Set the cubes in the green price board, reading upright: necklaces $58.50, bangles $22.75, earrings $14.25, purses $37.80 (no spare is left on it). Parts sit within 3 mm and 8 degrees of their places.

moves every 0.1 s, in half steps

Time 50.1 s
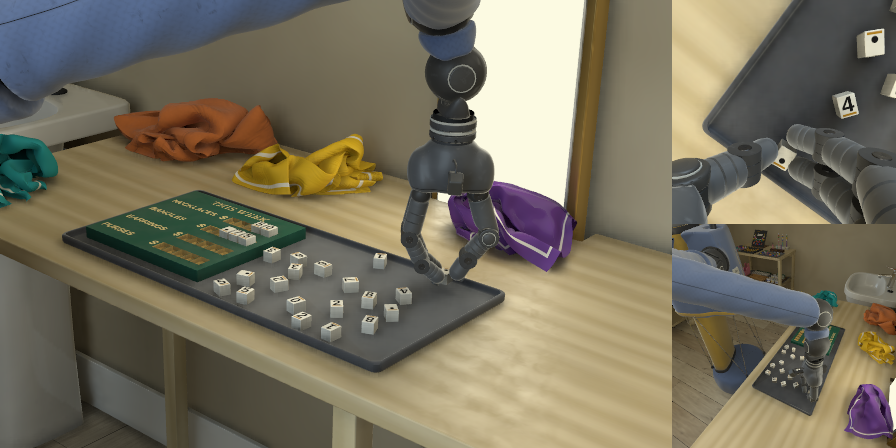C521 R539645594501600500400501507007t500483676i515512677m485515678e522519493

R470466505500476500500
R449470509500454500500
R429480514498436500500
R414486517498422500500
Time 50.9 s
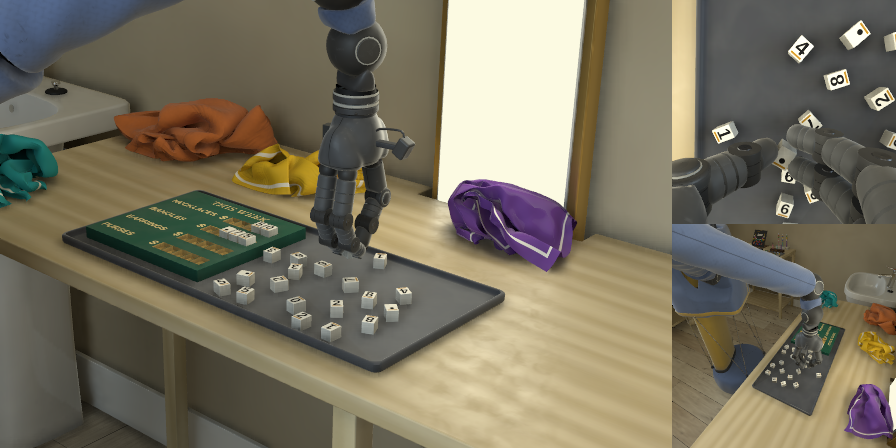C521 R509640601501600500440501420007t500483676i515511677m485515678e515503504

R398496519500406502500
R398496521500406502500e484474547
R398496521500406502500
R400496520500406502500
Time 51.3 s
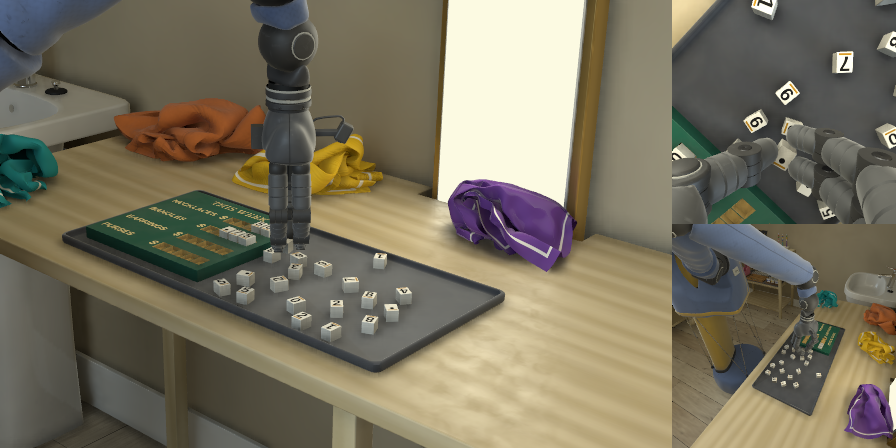C521 R484640605501600500516500401007t500483676i515511677m485515678e510495516

R400496520500406502500
R398496521500404502500
R398498521500406502500e473480563
R403500517500412502500e495512552
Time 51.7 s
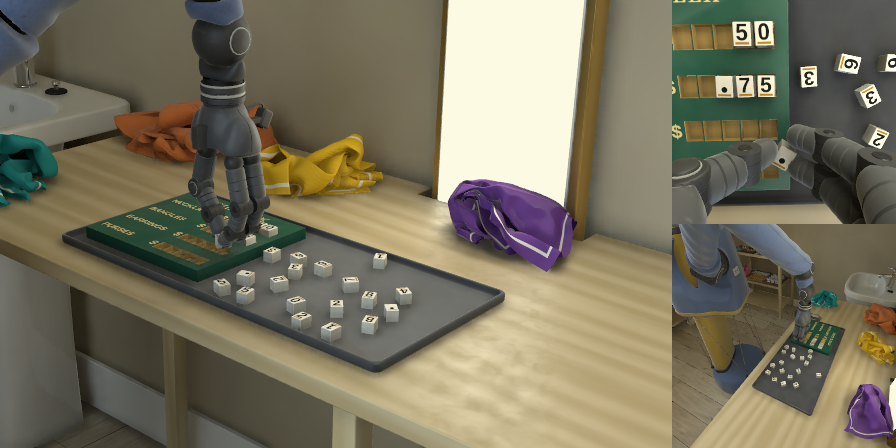C521 R462640610501600500576499436007t500483676i515511677m485515678e502487531

R418502516500424502500e505526542
R433504513500438502500e512534534
R449502511500454502500e512530526
R468500505500472502500
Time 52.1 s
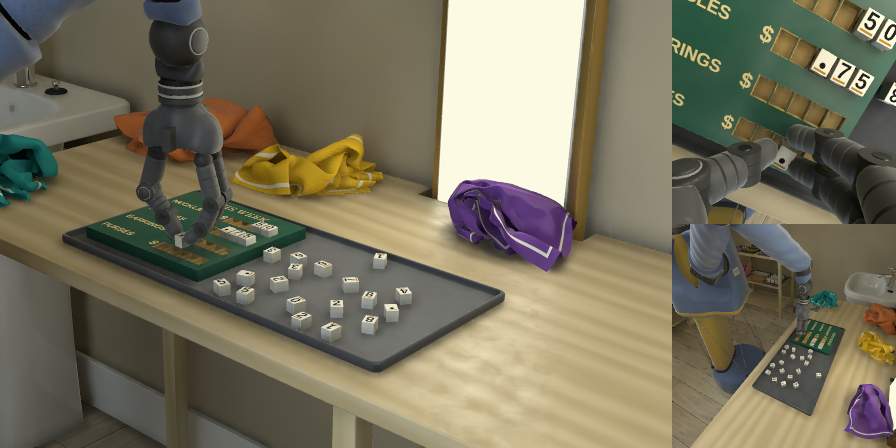C521 R450642612500600500596499473007t500483676i515511677m485515678e502492540

R484498502500488502500
R494496499
hold
hold
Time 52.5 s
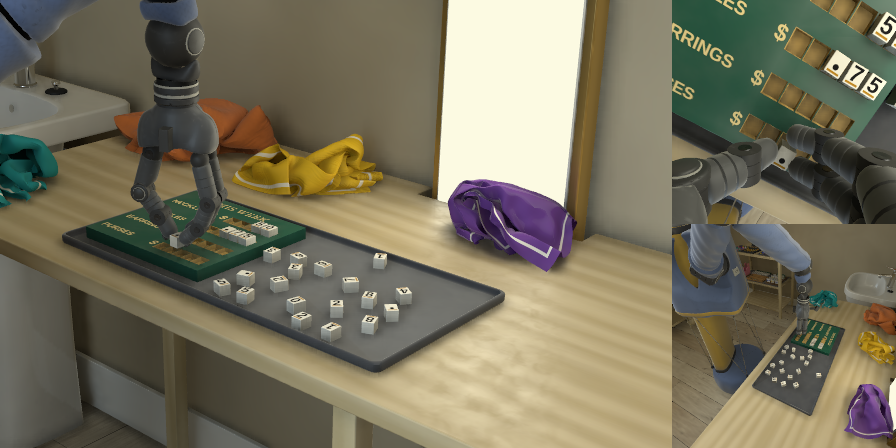C521 R449642612500600500597500476007t500483676i515511677m485515678e502492541

R500502500500496500500
R502508500500492500500
R502512498
R500510498
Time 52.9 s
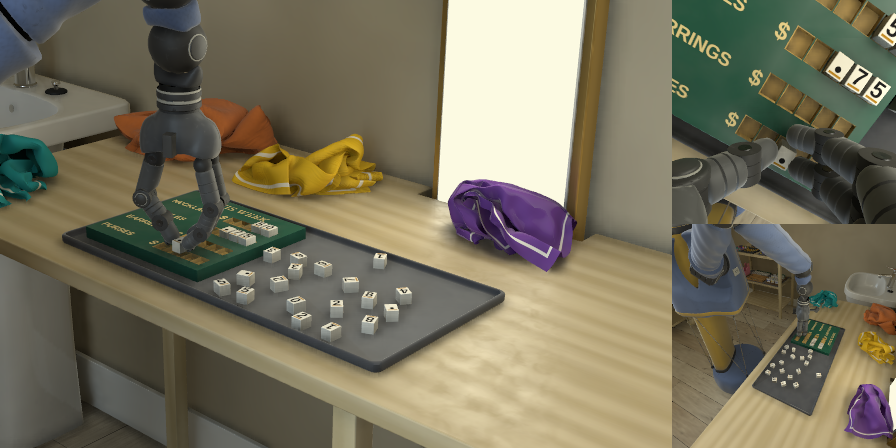C521 R449644612499600500598500479007t500483676i515511677m485515678e502493542

R498508498
R496506499
hold
hold
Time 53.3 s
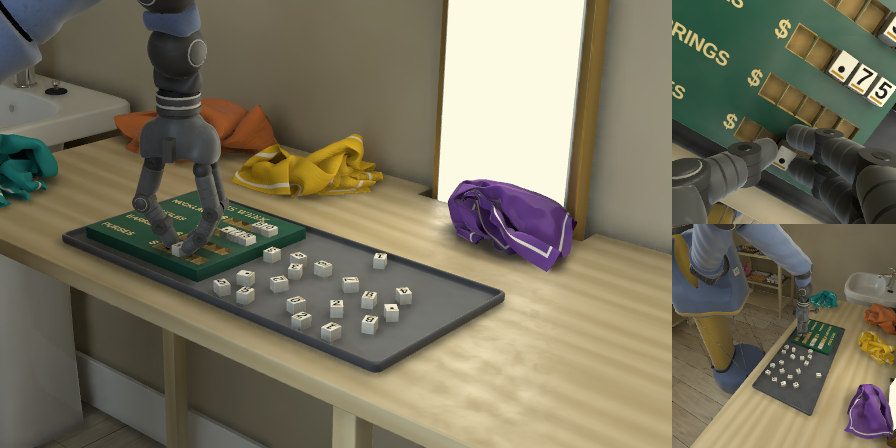C521 R449645612500600500598500479007t500483676i515511677m485515678e502494543

hold
Rt500502499m500497499
Rt500501500m500499500
Rt500499500i500501500m500501500
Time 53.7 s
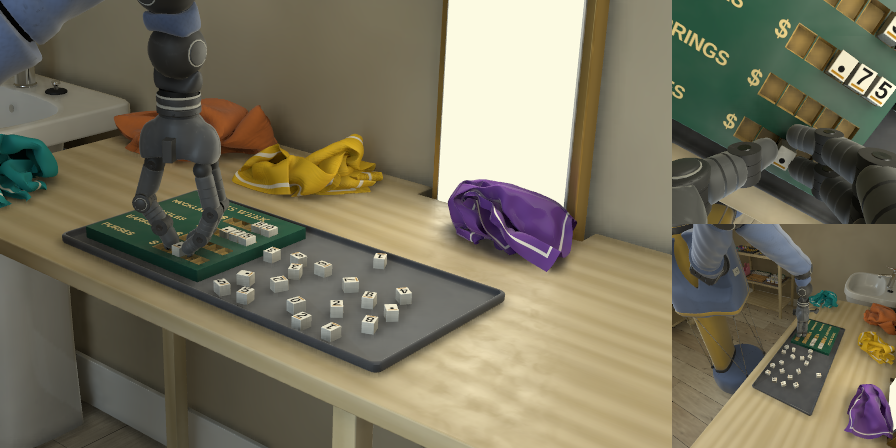C521 R449645612499600500598500479007t500483676i515511677m485515679e503494543

Rt500498500i500503500m500502500
Rt500496500i500504500m500504500
Ri500504500
Rt500498500i500504501m500503500
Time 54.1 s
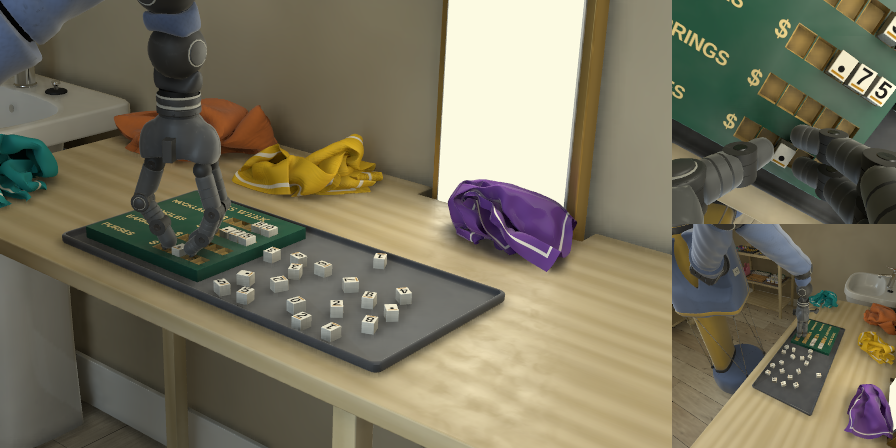C521 R449645612499600500598500479015t500479677i515515677m485519679e503494543

Ri500503501
Ri500503501
R498492498m500500499
R498486498
R498480498i500501500
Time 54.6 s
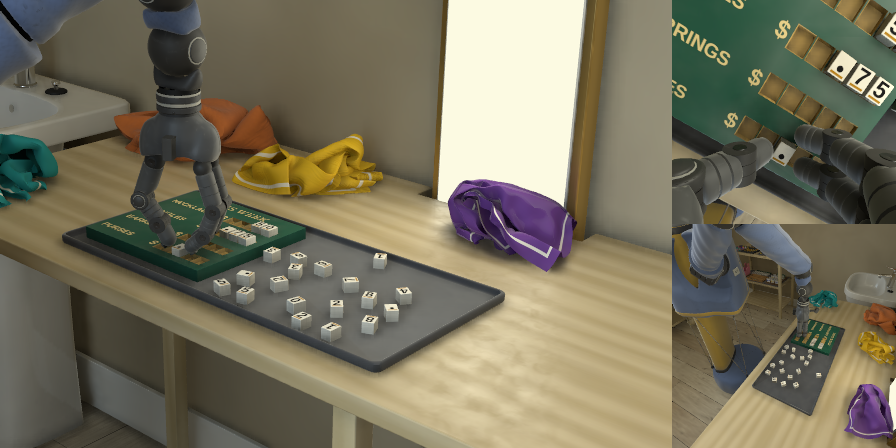C521 R449644612499600500598501479017t500479677i515518678m485519678e502493542

R502474498
R516478488500496500500
R532486477500490500500
R555492461500486498500
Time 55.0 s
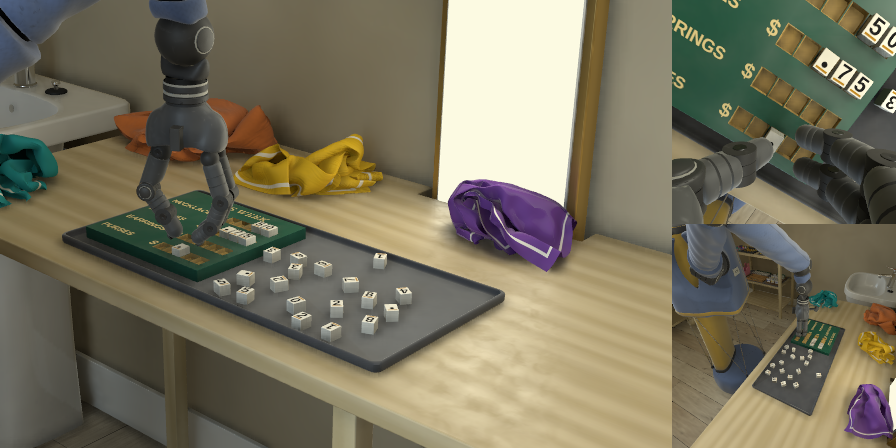C521 R453641610499600500598501483017t500479677i515519678m485519678e504492535

R571494451500482498500e540526413
R584498443500478500500e546540395
R589504437500476500500e542546392
R582508443500478498500e534544404
